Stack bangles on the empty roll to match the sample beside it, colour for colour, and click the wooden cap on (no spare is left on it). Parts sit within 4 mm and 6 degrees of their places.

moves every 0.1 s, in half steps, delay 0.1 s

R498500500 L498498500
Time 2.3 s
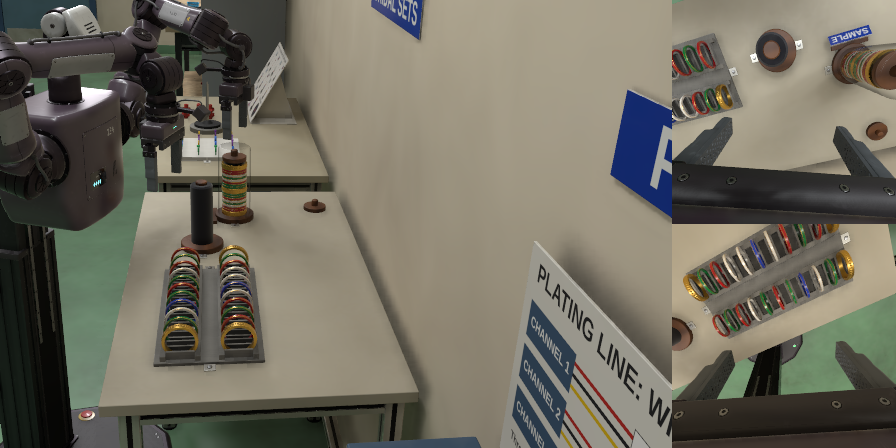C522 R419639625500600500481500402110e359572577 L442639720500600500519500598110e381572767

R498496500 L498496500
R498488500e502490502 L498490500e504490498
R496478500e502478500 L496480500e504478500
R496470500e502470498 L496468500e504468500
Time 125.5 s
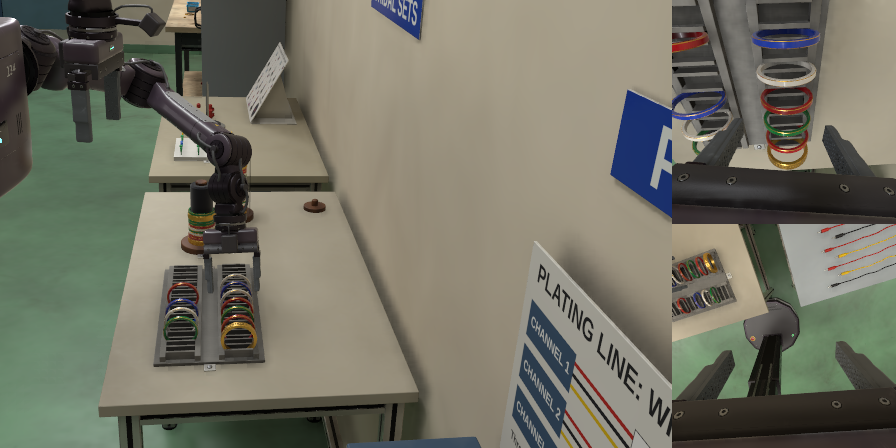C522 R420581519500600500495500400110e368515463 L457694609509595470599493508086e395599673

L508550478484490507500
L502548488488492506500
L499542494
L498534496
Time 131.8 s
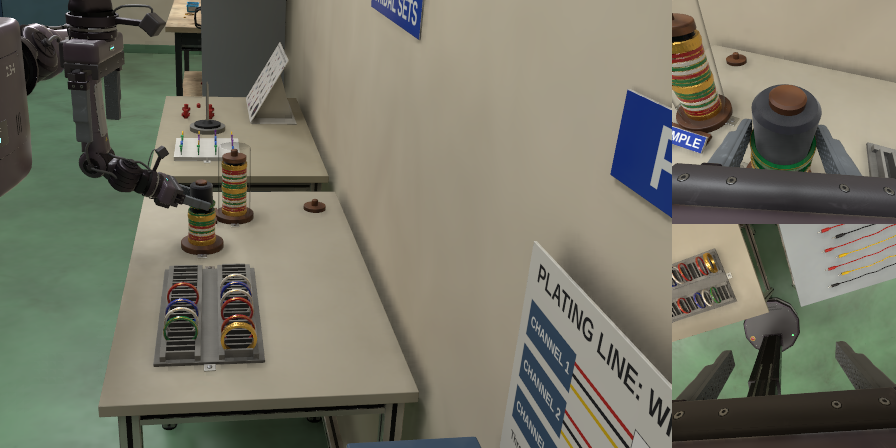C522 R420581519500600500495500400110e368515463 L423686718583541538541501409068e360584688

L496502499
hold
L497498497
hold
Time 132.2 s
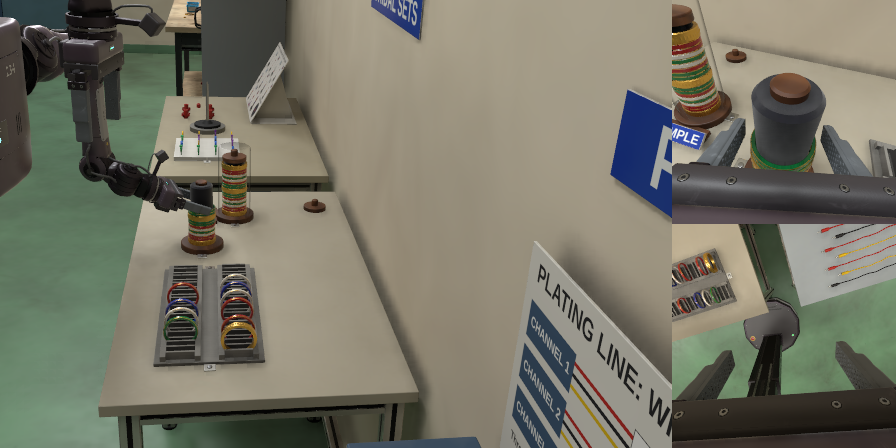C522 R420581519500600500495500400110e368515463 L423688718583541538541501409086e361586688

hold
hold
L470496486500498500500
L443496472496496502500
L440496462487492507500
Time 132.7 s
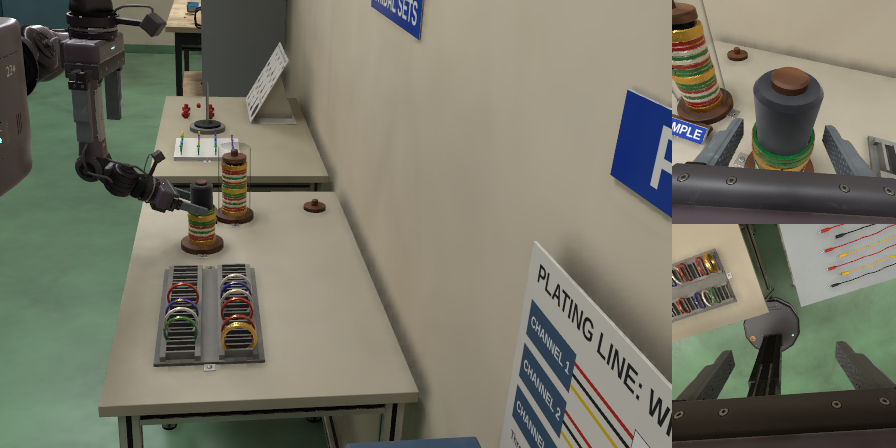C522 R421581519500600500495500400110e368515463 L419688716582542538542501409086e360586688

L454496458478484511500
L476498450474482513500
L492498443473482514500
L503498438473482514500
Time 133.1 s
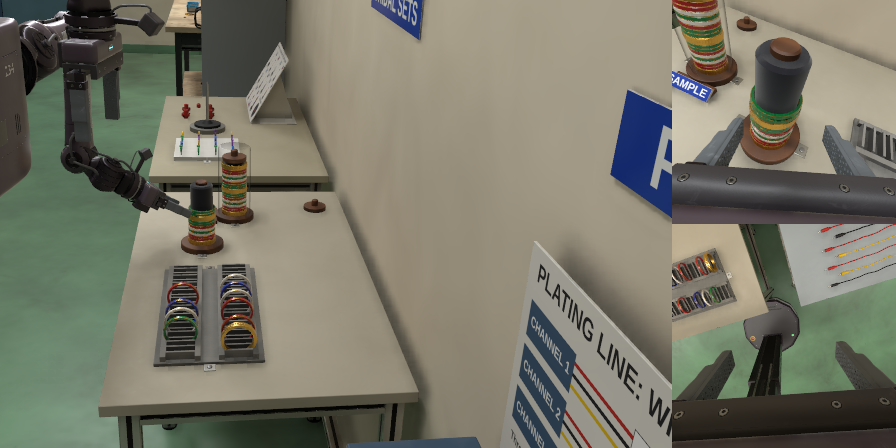C522 R420581519500600500495500400110e368515463 L411688706574555539553490416086e355577689

L509500438473482514500
L510500439473482514500
L510498439473482514500
L510498439473482514500
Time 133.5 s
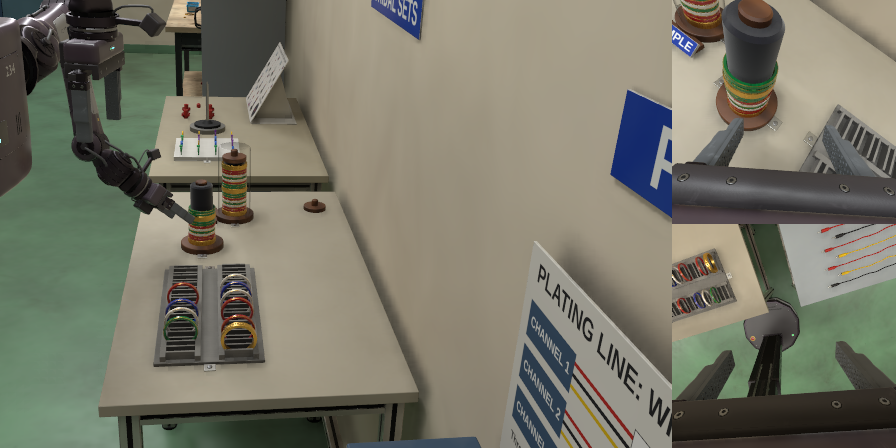C522 R420581519500600500495500400110e368515463 L413688693562570536566480427086e350569688

L510500436473482514500
L510500439472482516500
L510500439472482516500
L509500438473482514500
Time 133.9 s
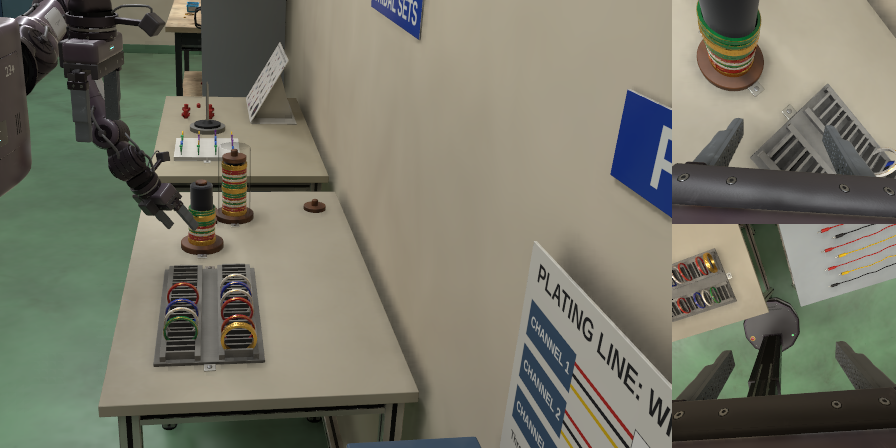C522 R420581519500600500495500400110e368515463 L416688679549583528577474442086e347566688

L509502438473482514500
L509502438472480516500
L509502438472480516500
L509500438475482516500
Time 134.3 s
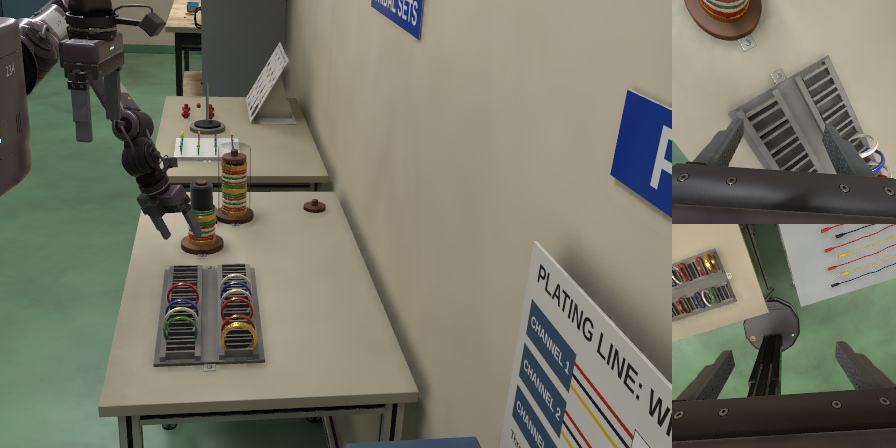C522 R420581519500600500495500400110e368515463 L419689666536592516588473460086e349570688

L509500438475482516500
L509502438473482514500
L509502438473482514500
L509500435473480514500
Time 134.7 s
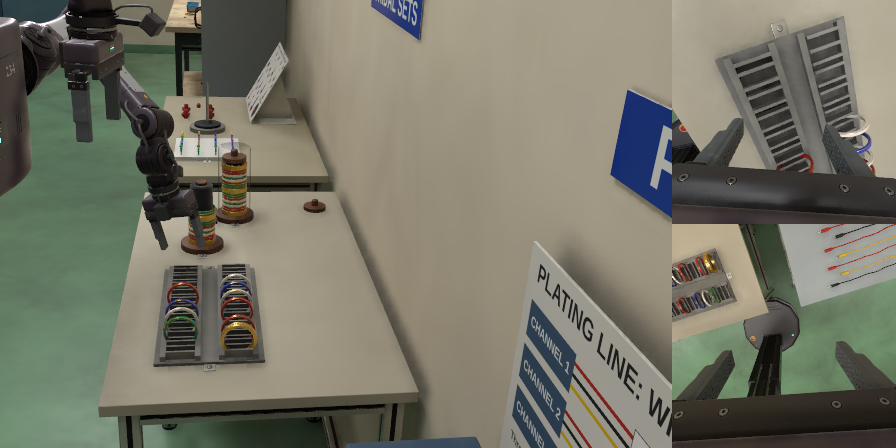C522 R420581519500600500495500400110e368515463 L421689653524597501595477478086e356575689

L510502436473480514500
L510506436473482514500
L509512438473482514500
L508522442473482514500
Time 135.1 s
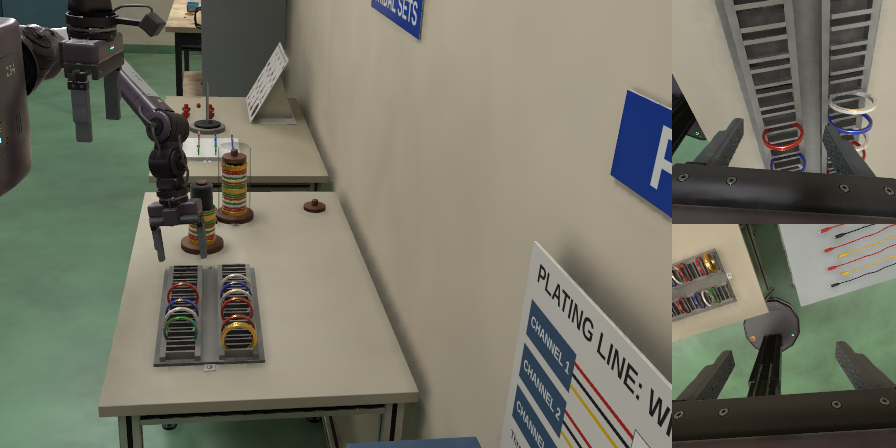C522 R420581519500600500495500400110e368515463 L424691639514598483599485497086e363581688

L507530449474482513500
L504536463476484511500
L500540474478486511500
L498542483484490507500
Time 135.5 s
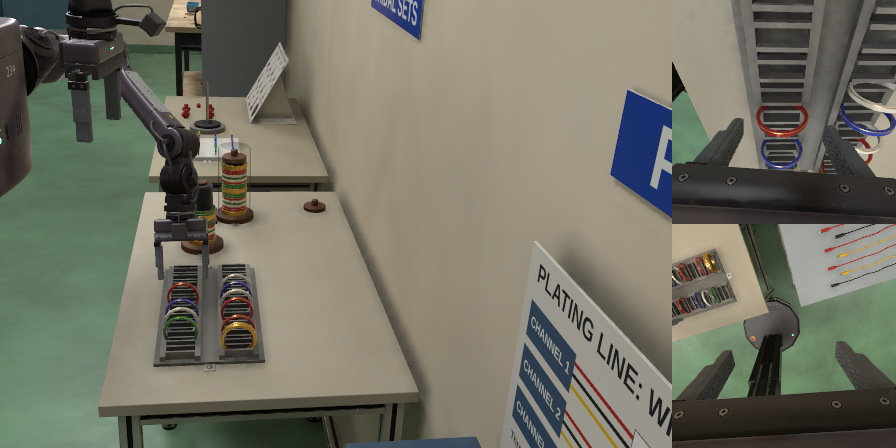C522 R420581519500600500495500400110e368515463 L426698629508594466599496512086e370587687

L500540490489492504500
L499538494495496503500
L497534495
L498518496
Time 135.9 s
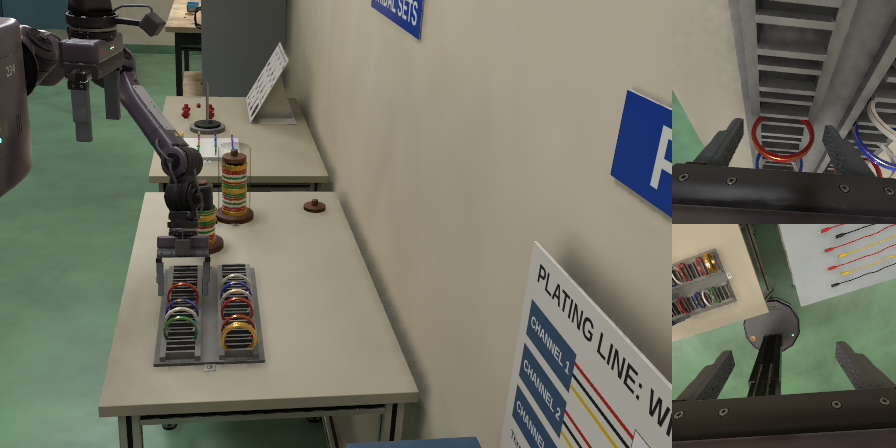C522 R420581519500600500495500400110e368515463 L426707627506591460599501516086e374592685

L498504499
hold
hold
L497498497500500500476
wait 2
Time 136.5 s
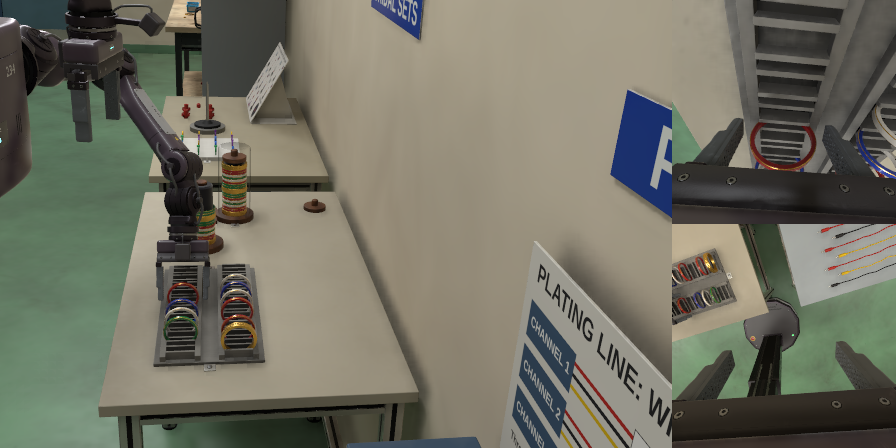C522 R420581519500600500495500400110e368515463 L426709627506591460599501516086e375594684

hold
hold
L498498499
hold
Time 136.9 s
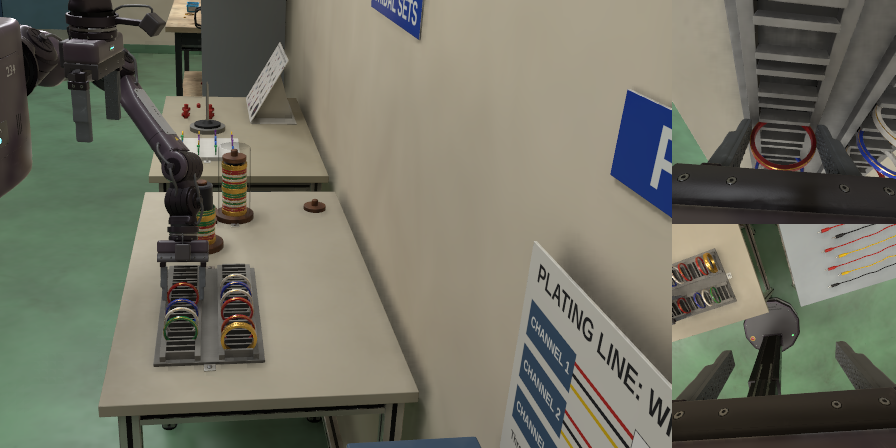C522 R420581519500600500495500400110e368515463 L426709627506591460599501516068e375594684

hold
L498484499501500498492
L498460499
L498440499507504495500
L498432499516512490500
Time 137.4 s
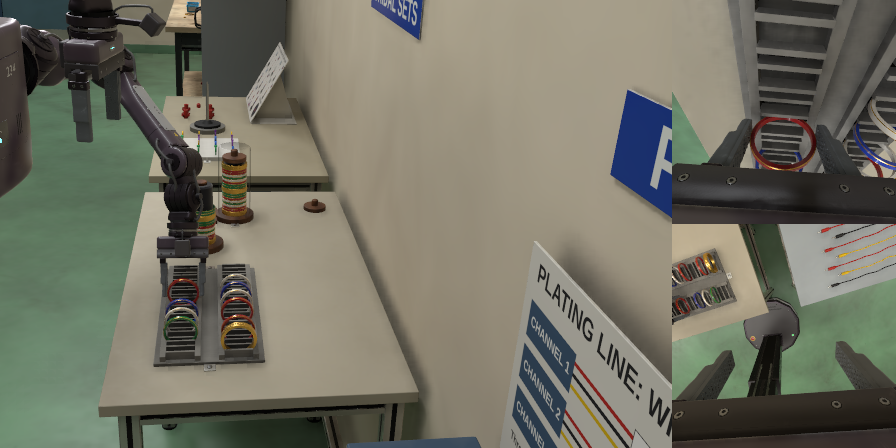C522 R421581519500600500495500400110e368515463 L426705627506592460599500516068e374592685

L499430502524516489500
L500428503528518487500
L500430513528520484500
L499436527528520484500
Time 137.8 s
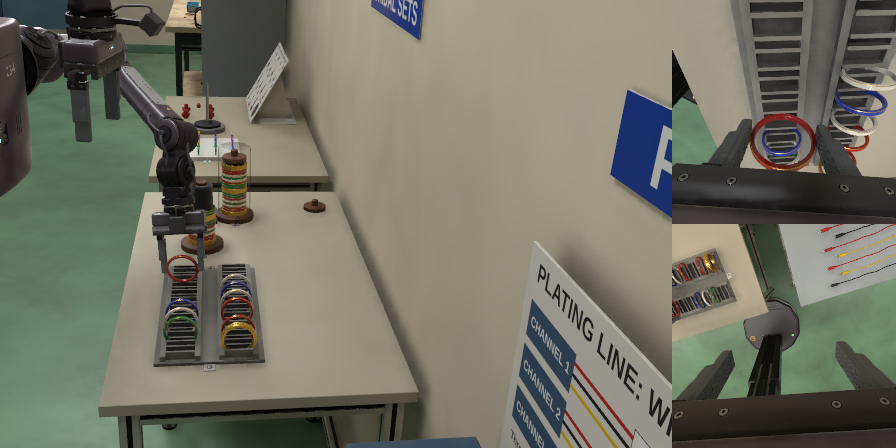C522 R420581519500600500495500400110e368515463 L426690628511596475599490505068e369585687

L498444544528520487500
L496454556528520487500
L496466563528520484500
L497474567528520484500
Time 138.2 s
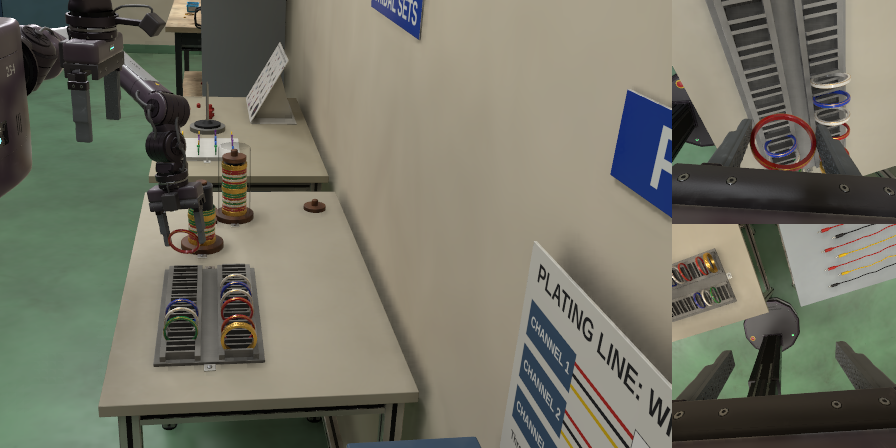C522 R420581519500600500495500400110e368515463 L426678637520598493597480486068e363579689

L496480569528518484500
L495482570528518484500e453474501
L493484569530520485500e447476496
L496484569528520484500
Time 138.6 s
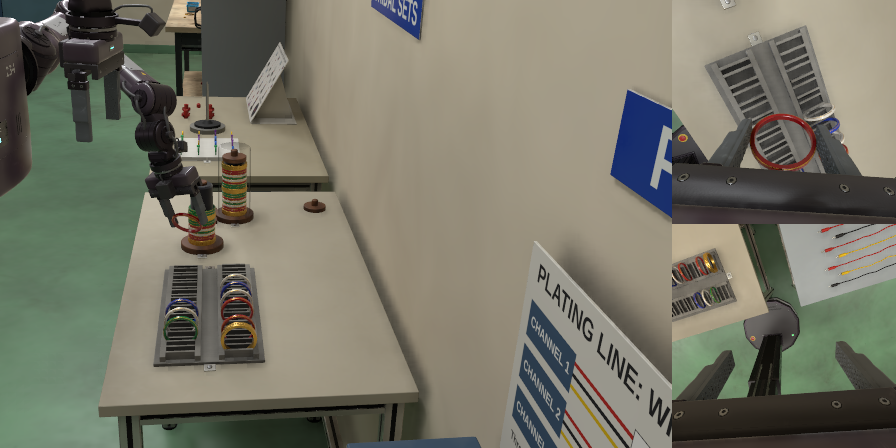C522 R420581519500600500495500400110e368515463 L426673653531594510590473467068e352572689

L496486569528520484500
L495486570528520484500
L495484567528520484500
L495482567528520484500
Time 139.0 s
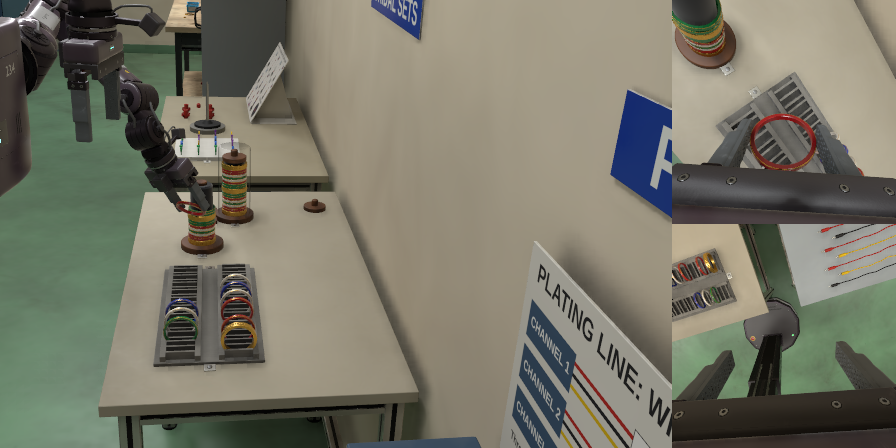C522 R420581519500600500495500400110e368515463 L425670669545586524581473447068e341565687

L496484569528520484500
L495484570529520483500
L495484570529520483500
L496486569529520483500e503494500
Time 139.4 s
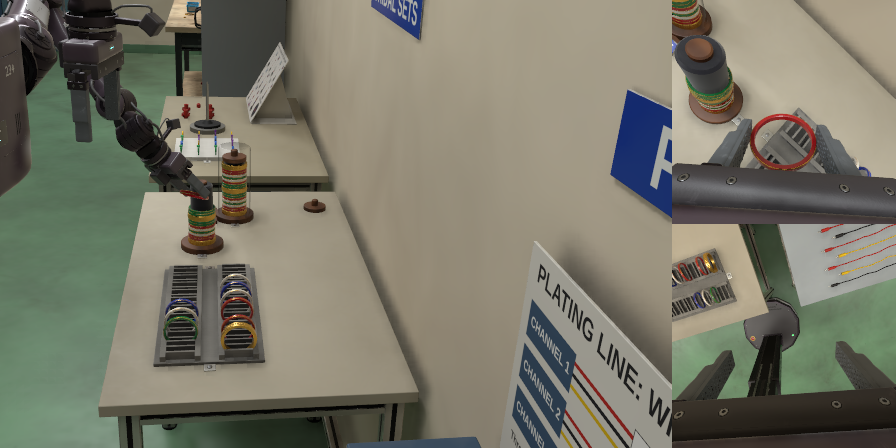C522 R420581519500600500495500400110e368515463 L424667684558574534568478431068e336558684

L496490569528520484500e507506503
L496494569528518484500e517514508
L494496565527518483500e522522510
L495500557525518484500
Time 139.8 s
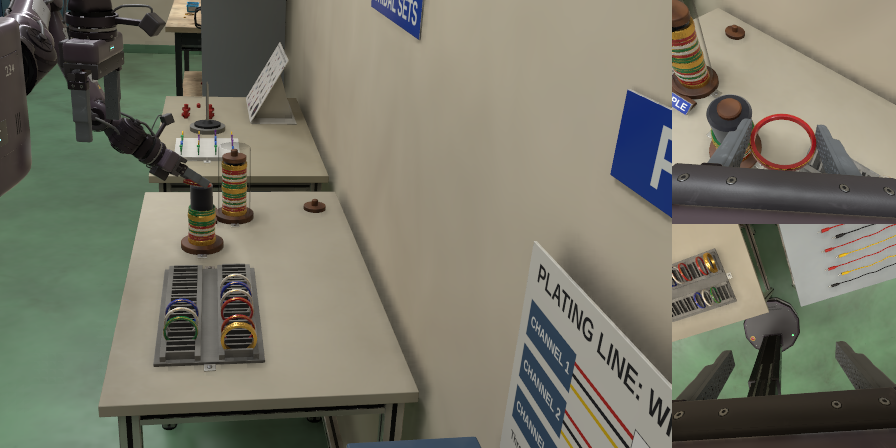C522 R420581519500600500495500400110e368515463 L424665700571559538555487417068e337558684

L496502550523514488500
L496504543519512489500
L496506537515510491500
L496506533509506495500
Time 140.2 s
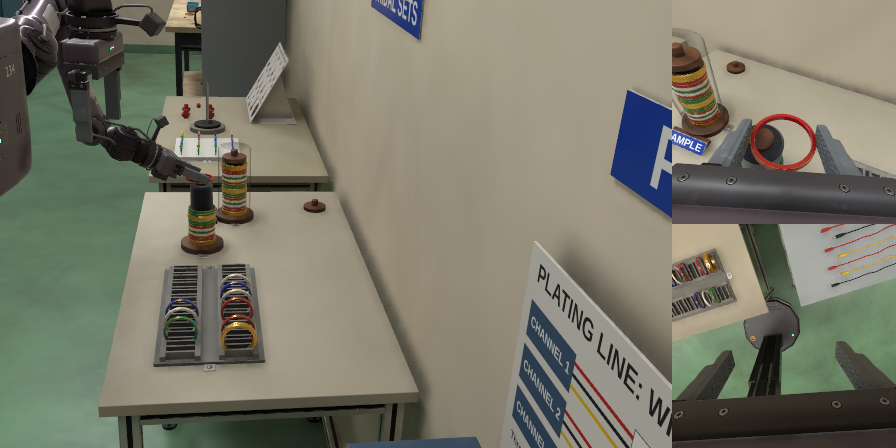C522 R420581519500600500495500400110e368515463 L423666712581545538544497410068e343564687

L497504523505502497500
hold
hold
hold
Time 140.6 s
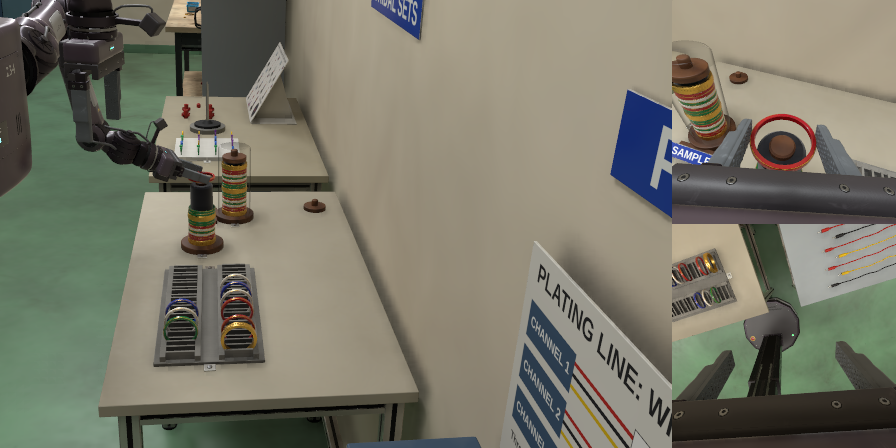C522 R420581519500600500495500400110e368515463 L423668718583541537541500409068e346567688

hold
L498508499
L497520500502500501500
L497532500
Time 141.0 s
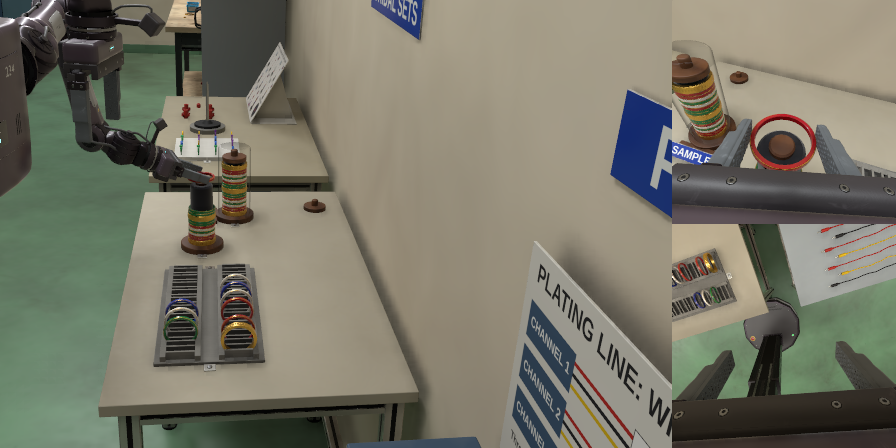C522 R420581519500600500495500400110e368515463 L423668718583541537541500409068e347568688

L498540499
L498552496
L498558496
L497550497
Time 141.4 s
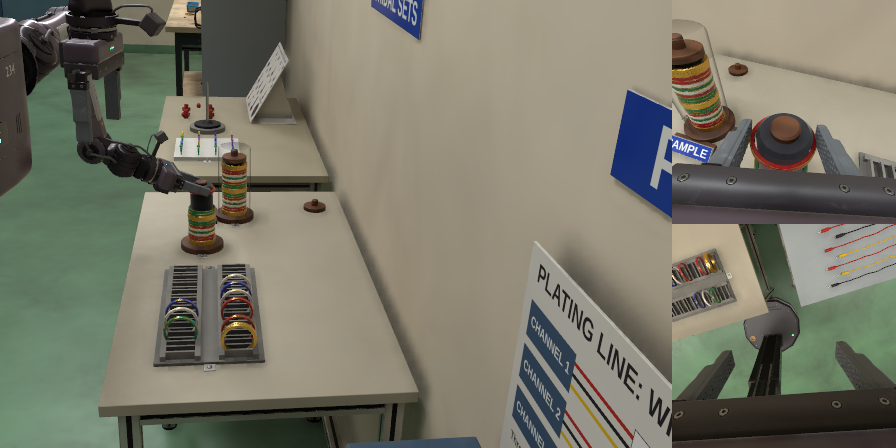C522 R420581519500600500495500400110e368515463 L423678718583541538541501409068e353576689

L497536497500500500518
L497518497
hold
hold
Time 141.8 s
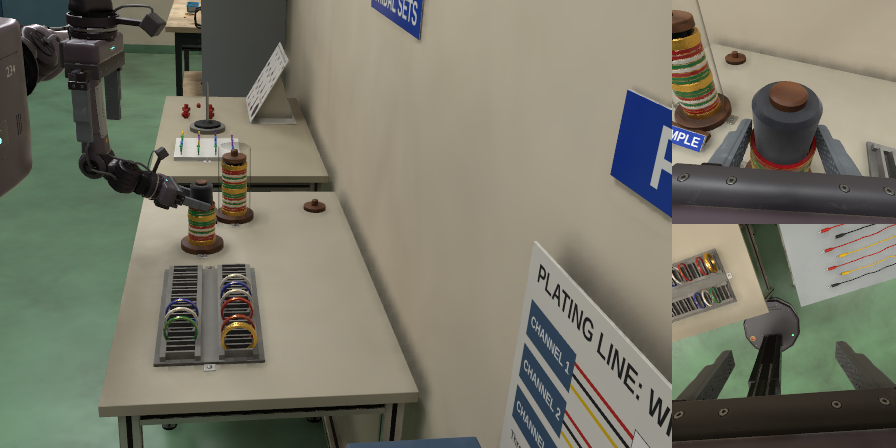C522 R421581519500600500495500400110e368515463 L423687718583541537541500409068e360584688

hold
hold
hold
hold
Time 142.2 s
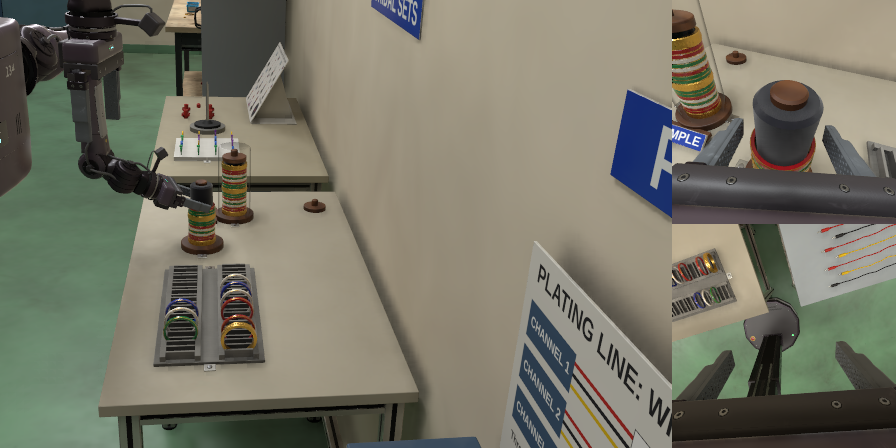C522 R420581519500600500495500400110e368515463 L423687718583541537541500409086e360584688

L470498486
L443498472496498502500
L444498465487490507500
L461500459478484511500
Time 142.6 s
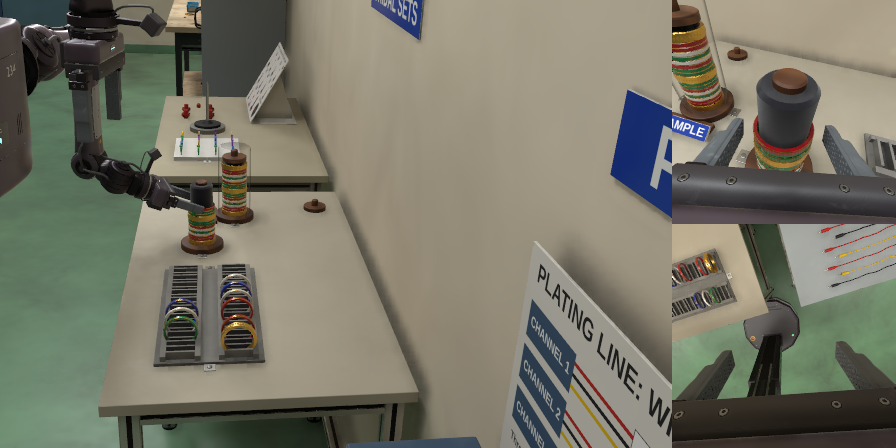C522 R421581519500600500495500400110e368515463 L417687715583542537541500409086e359583689

L489500450474482513500
L513500446473482514500e477456497
L525502446473482514500
L529502449473482514500
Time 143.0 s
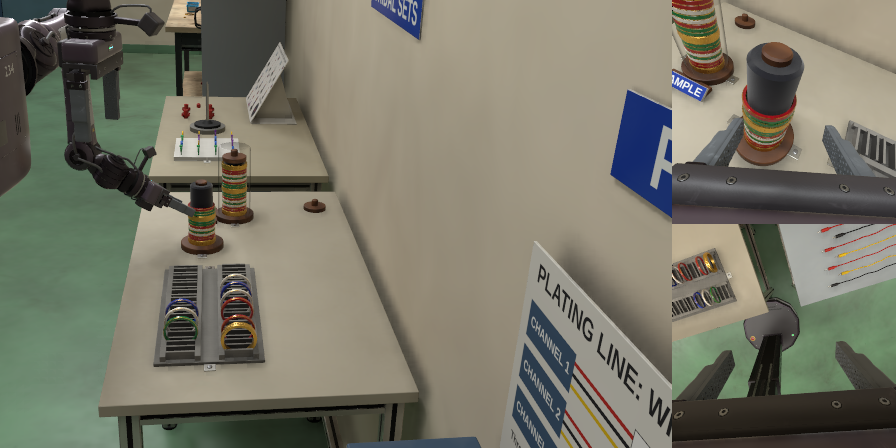C522 R420581519500600500495500400110e368515463 L414687705573556539554488417086e353574689

L530500450473482514500
L529500449472482516500
L529500449472482516500
L529500449473482514500
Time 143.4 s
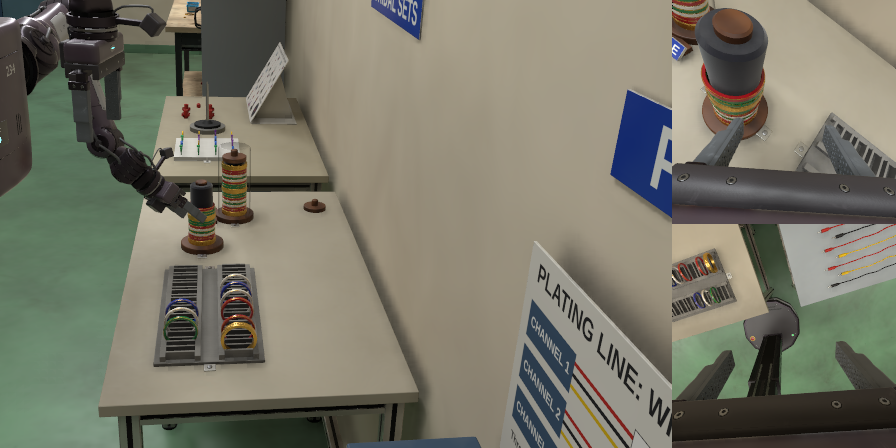C522 R420581519500600500495500400110e368515463 L421688694560572535567478429086e349569688

L529502449473482514500
L529502449472482516500
L530502450473482517500
L527502450475480516500
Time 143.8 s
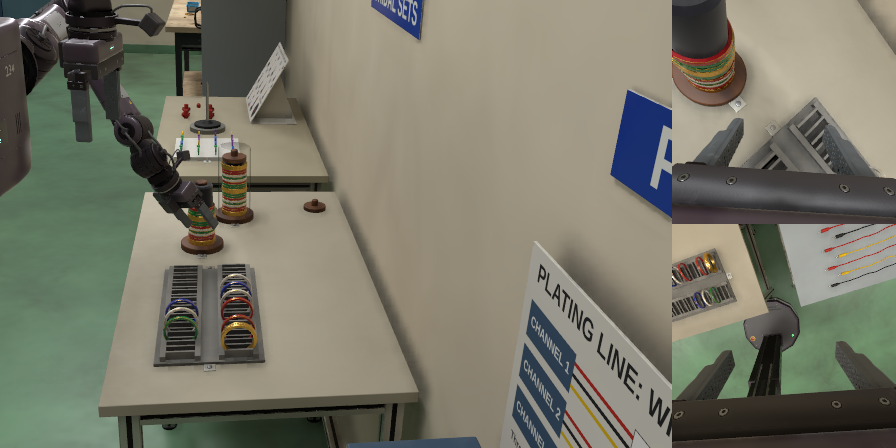C522 R420581519500600500495500400110e368515463 L428688683548584526578473444086e350570689

L527502447473480514500
L529500449473482514500
L529500449473482514500
L527500447472482516500
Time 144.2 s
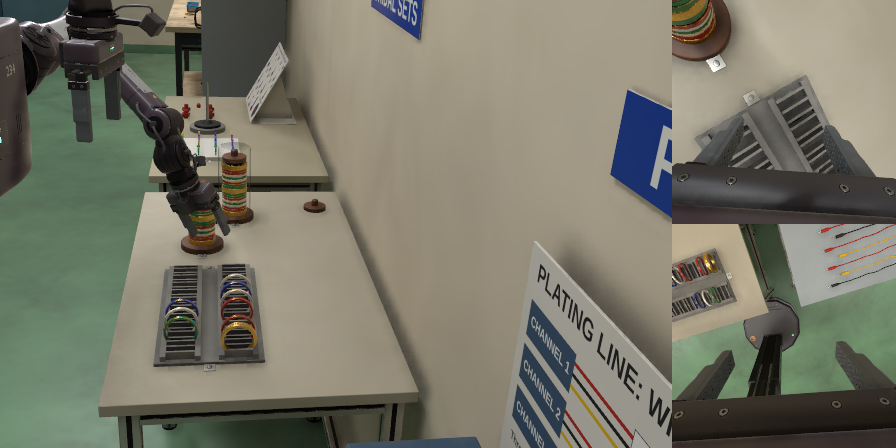C522 R420581519500600500495500400110e368515463 L435689672535593514588472462086e357576689

L529500449473482517500
L529502449475482516500
L530502447474482513500
L528504446473482514500
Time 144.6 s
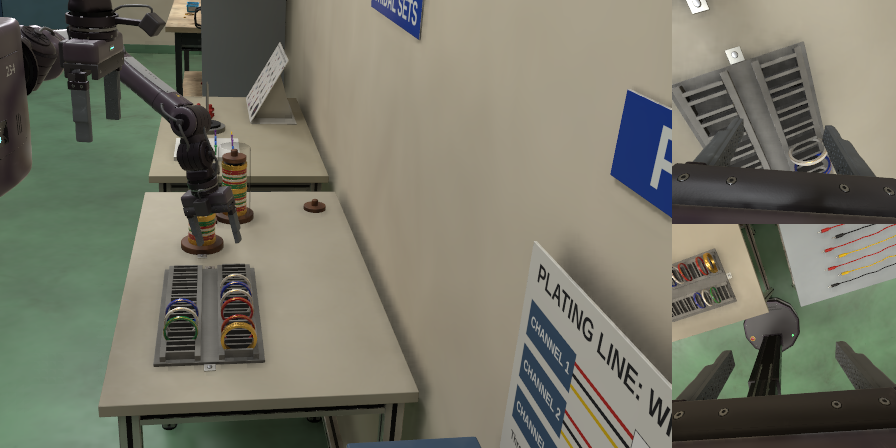C522 R420581519500600500495500400110e368515463 L442690661523597498595477480086e367582688

L528508446473482514500
L529512449473480514500
L525520453473482514500
L521530458474482513500
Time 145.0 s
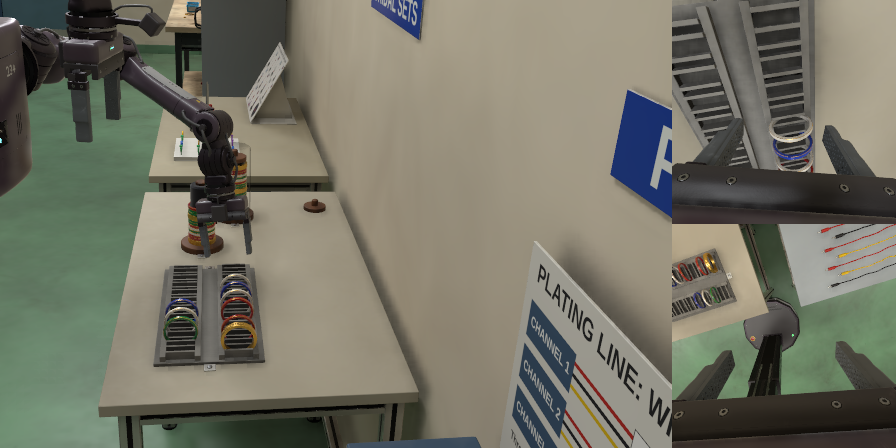C522 R420581519500600500495500400110e368515463 L448692649514597481599486499086e377588685

L515536468478484511500e539524480
L508538478480486509500
L504538488484488507500
L498542493489492507500
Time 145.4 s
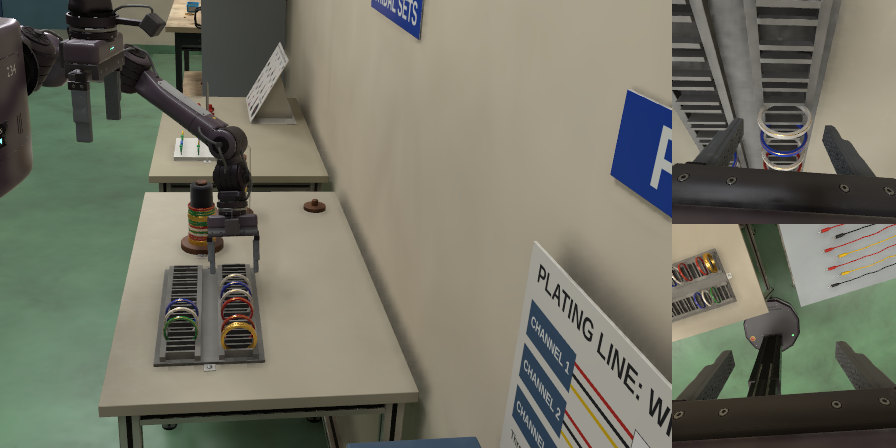C522 R420581519500600500495500400110e368515463 L453700642508593465599496513086e385594681

L499538494493496502500
L499532494
L500518497
hold
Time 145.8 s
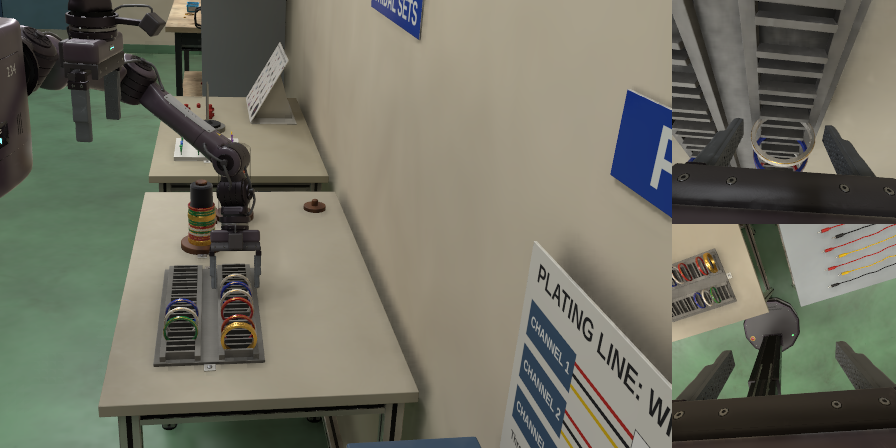C522 R420581519500600500495500400110e368515463 L453708641507591459599500517086e388599678

L498498499
hold
L497498497500500500476
hold
hold
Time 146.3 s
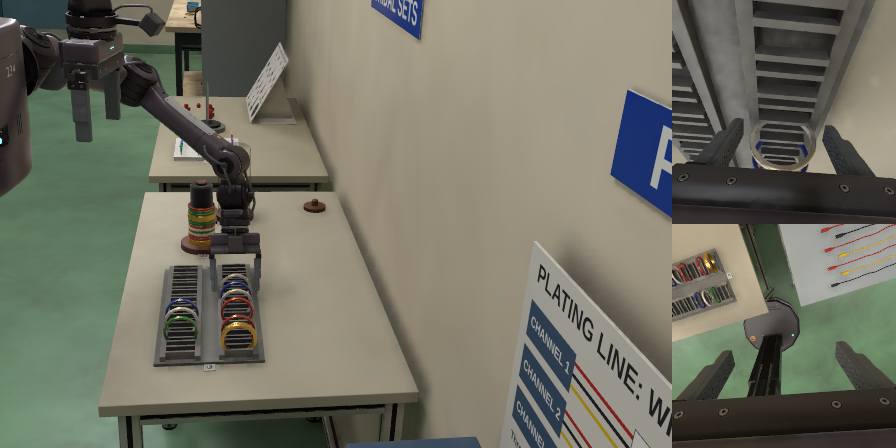C522 R420581519500600500495500400110e368515463 L453709641507591459599500517086e388600677

L498498499
hold
hold
L497494497
L497472497503500500492
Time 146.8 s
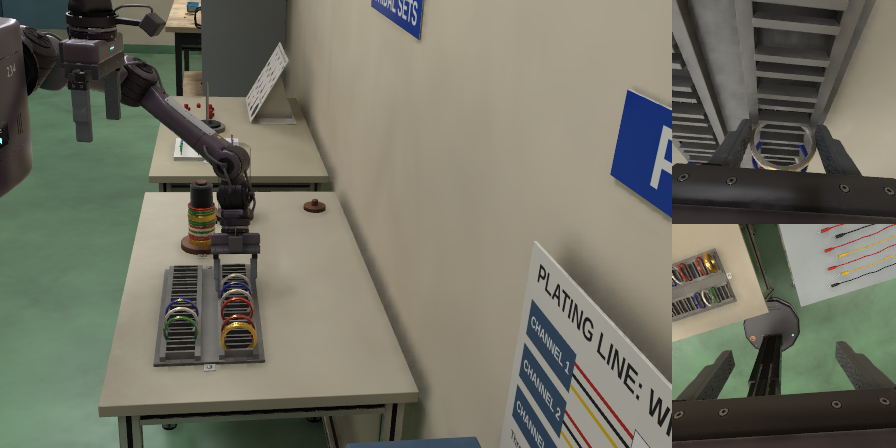C522 R420581519500600500495500400110e368515463 L453709641507591459599500517068e388600677

L498448499504502498500
L500436500511508493500
L499434502522514489500
L499432502527518486500
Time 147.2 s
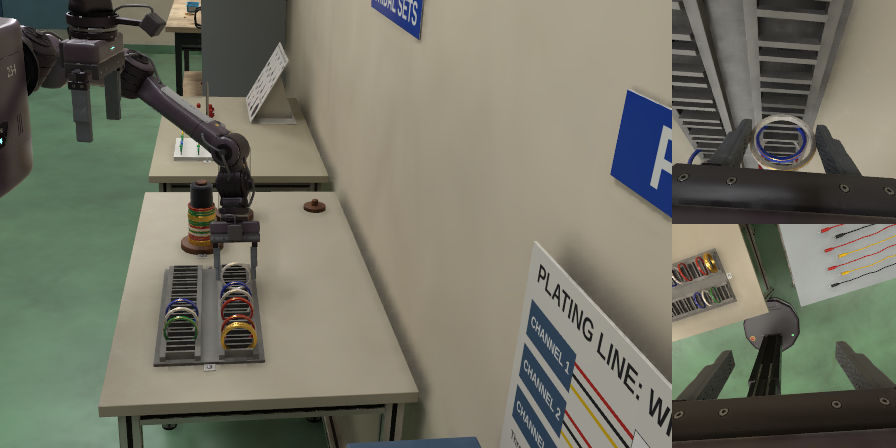C522 R420581519500600500495500400110e368515463 L453700641508593463599497514068e385595680

L497432503527520486500
L494434513528520487500
L490438525528520487500
L484448539528520484500
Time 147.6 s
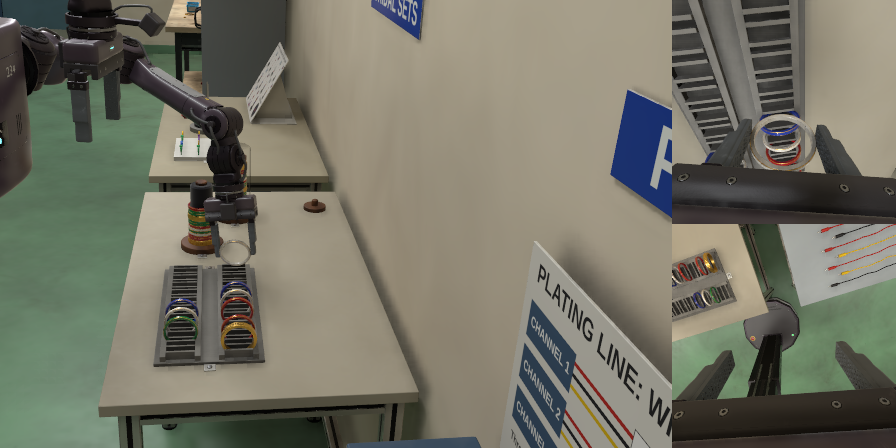C522 R420581519500600500495500400110e368515463 L453686643514597482599485498068e380588684

L480456548528520484500
L476466552528520484500
L475472557530518485500
L474478558528518487500
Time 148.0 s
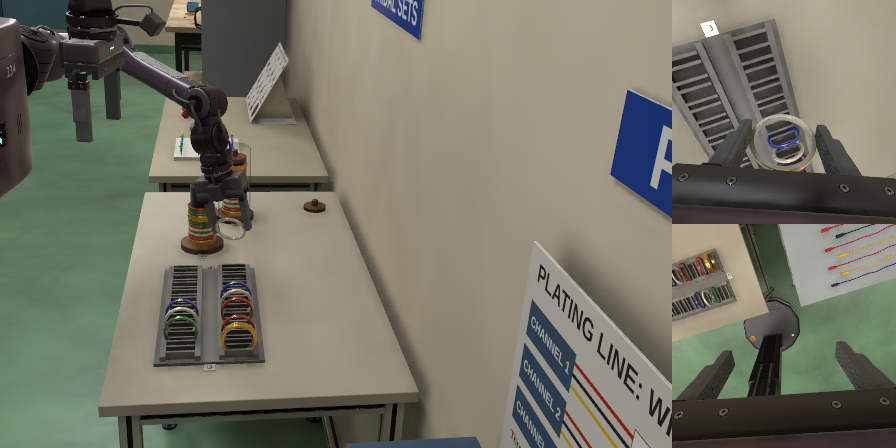C522 R420581519500600500495500400110e368515463 L449676654525597500595476478068e371582687

L475482560527520486500
L475484560528520484500
L472484560528518484500
L472482560528518484500
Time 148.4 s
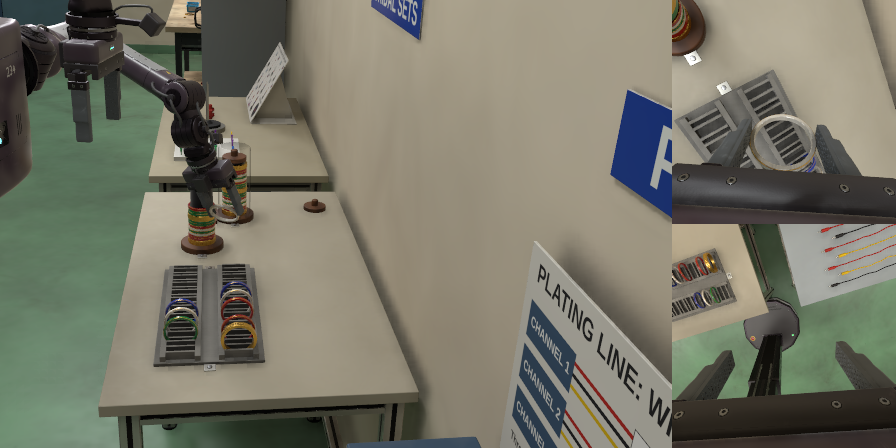C522 R420581519500600500495500400110e368515463 L444672667536592516587473459068e358577689

L474484558528520484500e440468495
L474484558528520484500e438470491
L475482557528520484500
L472484557528520484500
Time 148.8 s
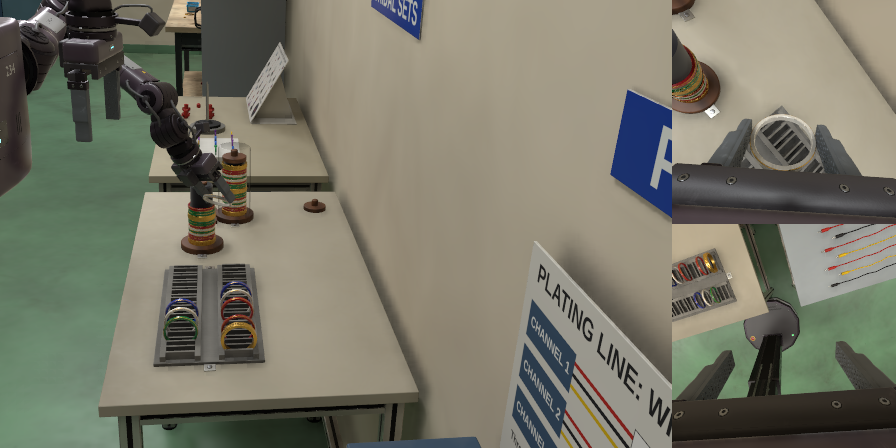C522 R420581519500600500495500400110e368515463 L439669681550582528577474441068e345569688

L474486558529520483500
L474486558529520483500
L474488558528520484500
L475492560528520484500
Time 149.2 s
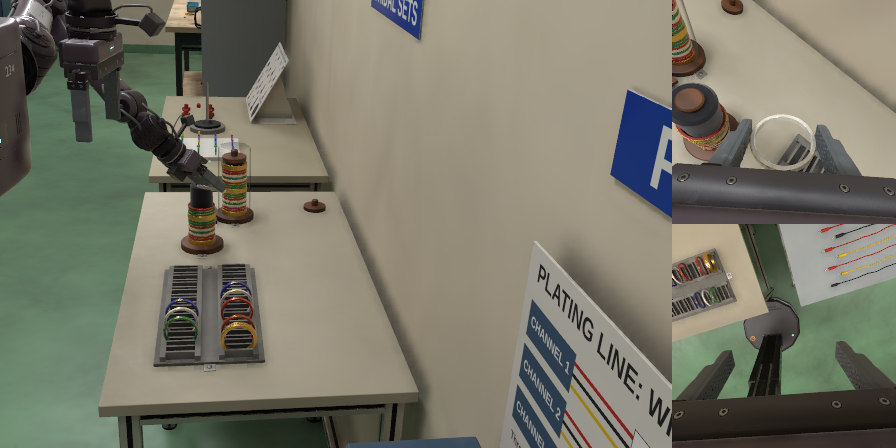C522 R420581519500600500495500400110e368515463 L433666694563568536564480425068e337562685

L475494560528518484500
L475498554525518484500
L478502546524516486500
L481504539521514486500
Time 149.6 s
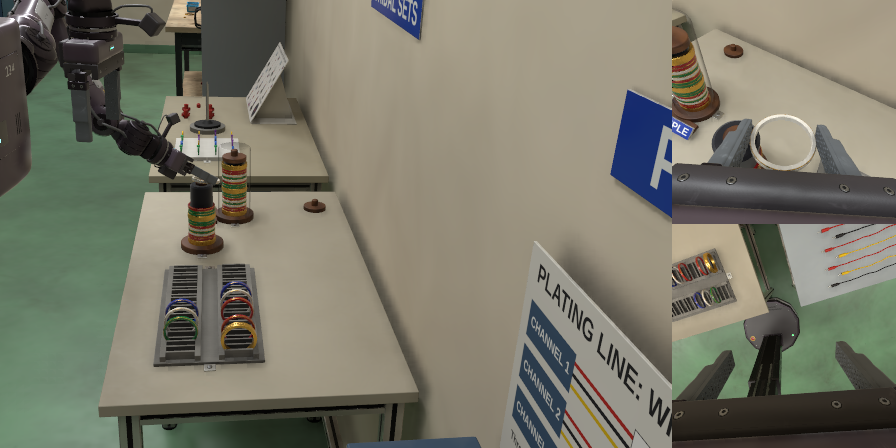C522 R420581519500600500495500400110e368515463 L427665707576553538550491414068e339561686

L482504532519512489500
L485504529513508493500
L486504524507504495500
L490502515
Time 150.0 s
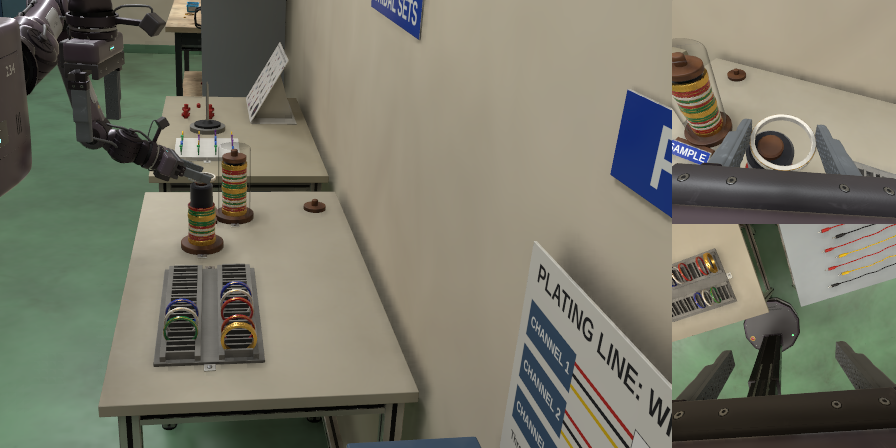C522 R420581519500600500495500400110e368515463 L424667715583542538542499409068e344566687

hold
hold
hold
hold
